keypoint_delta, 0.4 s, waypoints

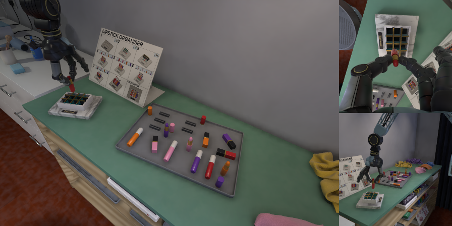R -396 419 678, 1 100 5, 12 -6 99, 11, tips 0 -18 176, 30 95 176, 0 16 178, -30 95 176. Camera 581, 5 65 76, 100 -8 0

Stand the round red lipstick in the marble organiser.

R450530516501500512498501491t500510496i500500500m500485494r500500500
